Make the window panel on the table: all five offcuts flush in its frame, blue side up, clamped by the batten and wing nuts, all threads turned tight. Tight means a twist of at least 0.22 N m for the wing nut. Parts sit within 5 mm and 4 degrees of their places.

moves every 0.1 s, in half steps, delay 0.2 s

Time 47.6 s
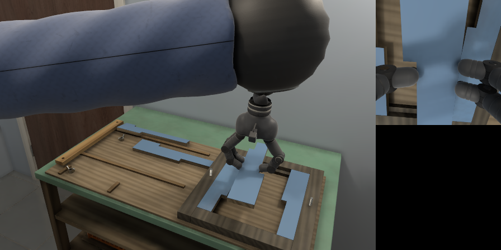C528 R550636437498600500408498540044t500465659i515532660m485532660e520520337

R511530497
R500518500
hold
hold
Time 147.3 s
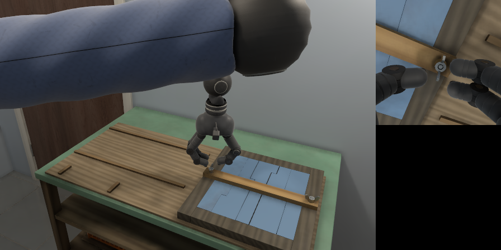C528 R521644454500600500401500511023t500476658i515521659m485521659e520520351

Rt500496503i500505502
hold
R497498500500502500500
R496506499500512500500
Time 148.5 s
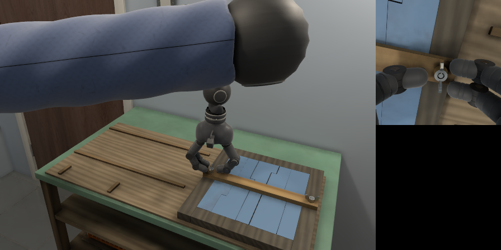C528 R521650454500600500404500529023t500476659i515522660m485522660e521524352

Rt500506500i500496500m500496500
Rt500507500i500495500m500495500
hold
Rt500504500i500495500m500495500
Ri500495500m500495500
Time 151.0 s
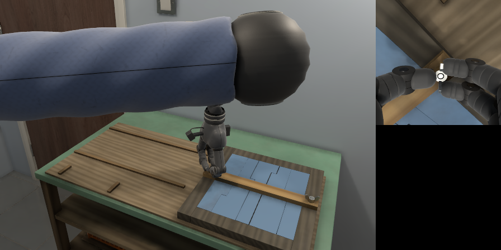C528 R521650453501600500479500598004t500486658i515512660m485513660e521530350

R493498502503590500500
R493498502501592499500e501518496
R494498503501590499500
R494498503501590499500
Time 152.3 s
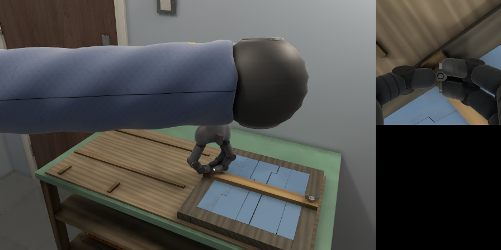C528 R520650453500600500591500541004t500486658i515512660m485513660e522537349

Rt500496500i500503500m500503500
Rt500496500i500504500m500504500
Rt500492500i500509500m500508499
Rm500506500
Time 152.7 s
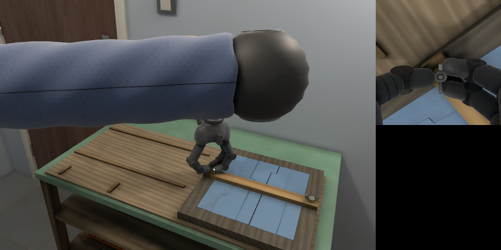C528 R519650454500600501591500540009t500483658i515514660m485516661e522535349

hold
Ri500502500m500501500
hold
hold
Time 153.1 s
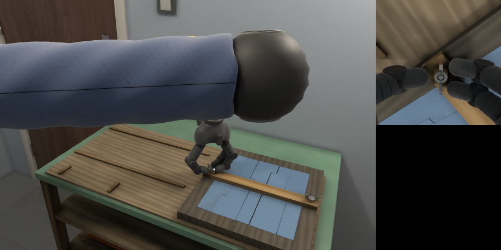C528 R519651453500600501591500541024t500476658i515522660m485522660e522535349

R497496500e499488504
R497494500e497480509
R497490500500498500500e497476506
R499482499500484500500e496466507
R499472501500462500500e496468507
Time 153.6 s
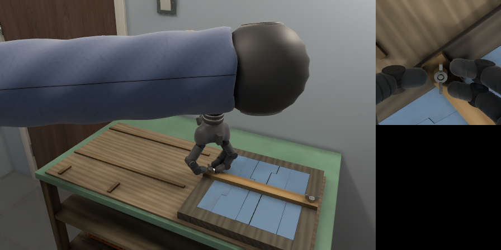C528 R519650454500600501591500541025t500475658i515522660m485522660e522532350

R497476500500436500500e497478503
R497486500500416500500e497482506
R497490500500406500500e497484506
R497492500500404500500e497484506
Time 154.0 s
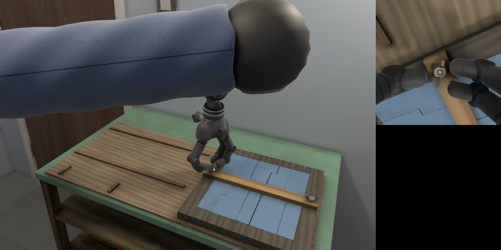C528 R520646453500600501576500565025t500475658i515522660m485522660e521525350

R497492500500406500500e497484506
R497492500500404500500e497484506
R497492500500406500500e497484506
R497492500500410500500e499492504
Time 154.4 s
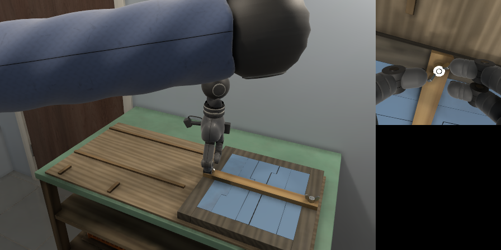C528 R519645453500600500515500599025t500475658i515522660m485522660e520521351

R497492500500410500500e500498500
R500492500500408500500e499494504
R500492500501406499500e496486510
R499492501501404499500e495478511
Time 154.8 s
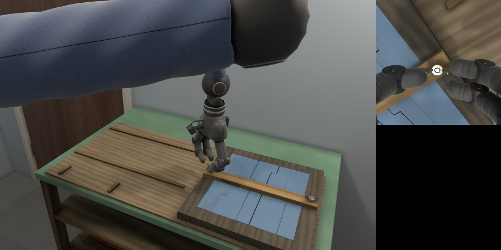C528 R519644454499600500448499585025t500475658i515522660m485522660e519518352

R496492502500406500500
R499492501500406500500
R501496501501404499500e495482511
R501498501501404499500
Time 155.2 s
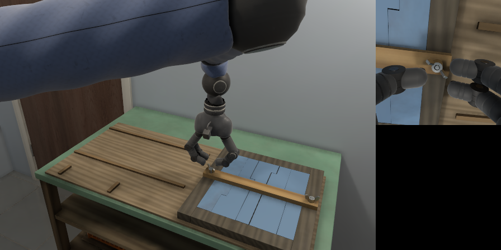C528 R520643454499600500404499530025t500475658i515522660m485522660e518513354

R501500501501412499500
R501500501500448500500
hold
hold
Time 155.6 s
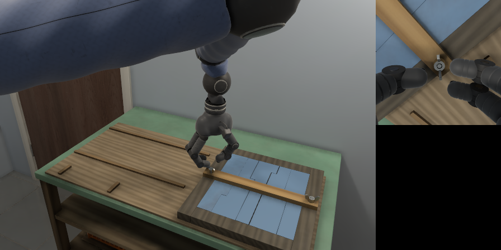C528 R521643454500600501408500460025t500475658i515522660m485522660e517509355

R496498499
R496508499500500497500
R497516500500498497500e506524503
R497522500e508536500
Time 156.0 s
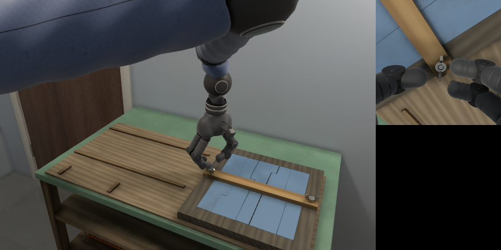C528 R521644454500600500411500454025t500475658i515522660m485522660e517509356

R499522499501498499500e508538497
R497518500
R497512500
R497504500500500500500
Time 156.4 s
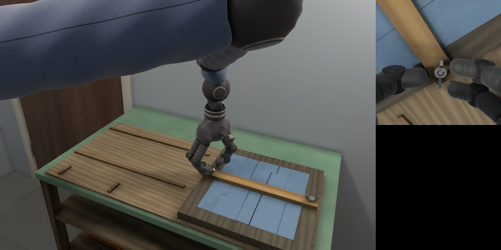C528 R521649454501600500412501452025t500475658i515522660m485522660e518514356

hold
hold
Rt500505501i500496500m500496500
Rt500506501i500495500m500495500
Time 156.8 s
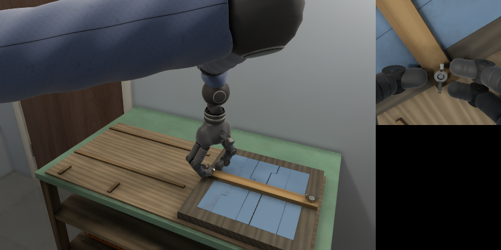C528 R521650454501600501412501452025t500475658i515522660m485522660e519516356

Rt500505500i500495500m500495500
Rt500504500i500495500m500495500
Rt500503500i500495500m500495500
Rt500503500i500495500m500495500
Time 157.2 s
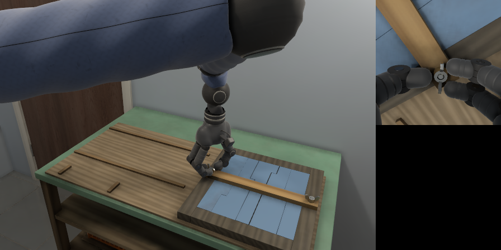C528 R521650454501600501412501452014t500481659i515518660m485518660e519516356

Rt500504500i500495500m500495500
Rt500504500i500500499m500499500
Rt500502498i500497498m500498498
Rt500508494i500492495m500492495
Rt500513490i500487493m500487492
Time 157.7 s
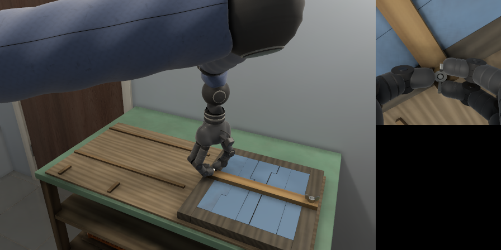C528 R521650454501600501412501452007t500485660i515514661m485514661e519516356

Rt500514490i500486492m500486492
Rt500515491i500486493m500486493
Ri500486493
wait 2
R499496499500540500500
R499496499500580500500
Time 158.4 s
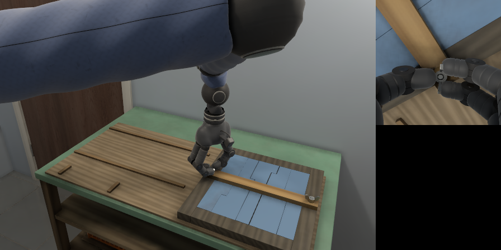C528 R521651454501600501412502452004t500486658i515512660m485512660e519516356

R499496499501594501500e505526491
R500498497501598501500t500515490m500484491
R499498499499574501500
R500498500499534501500i500491494m500480489
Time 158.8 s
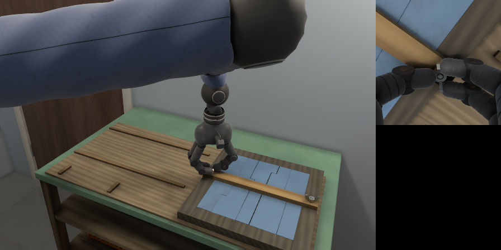C528 R521650454502600501400502497004t500486658i515510659m485515661e520519354

Ri500493496
hold
Rt500514491i500494496m500480490
Rt500507496i500497498m500490496
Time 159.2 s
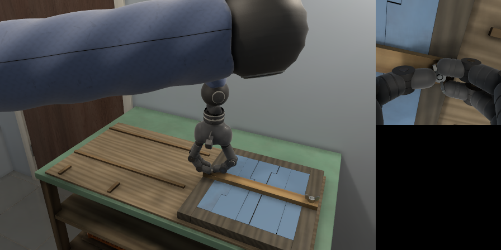C528 R521650453501600501404501529004t500486658i515508659m485517661e520522352

Rt500499500i500501500m500499500
Rt500498500i500502500m500501500
Rt500497500i500503500m500502500
Rt500496500i500504500m500502499
Rt500492500i500513501m500506499
Rt500485500i500522501m500515498
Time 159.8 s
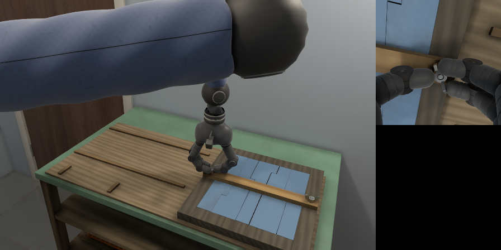C528 R521650453501600501404501530008t500484658i515509658m485520662e520522353

Rt500481505i500531508m500524509
Rt500480514i500527518m500524517
Rt500475517i500527517m500519513
Rt500469514i500519509m500517506
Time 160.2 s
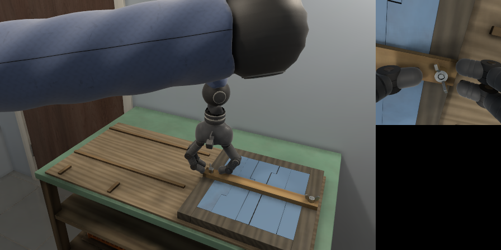C528 R521650454501600501405501530048t500467661i515535664m485540667e520522353

Rt500454509i500521503m500525503
Rt500441501i500522501m500528502
Rt500432492i500527501m500528501
Rt500453490i500517501
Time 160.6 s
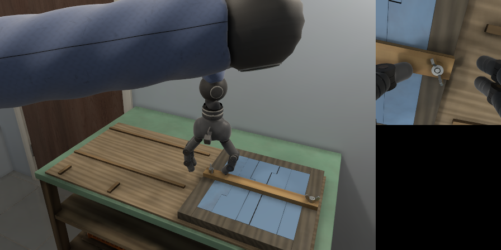C528 R520647454503600500405503530094t500449675i515564678m485568678e520520354

Rt500485494i500512499m500509499
Ri500507499
Rt500506504
Rt500510506
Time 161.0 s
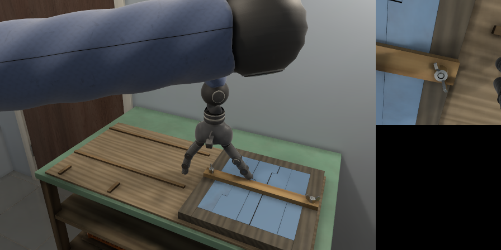C528 R521650454503600500405503530152t500389666i515587679m485590678e520521354

R497498500t500513508
R497498500t500515509
Rt500517509
R494490500t500517508
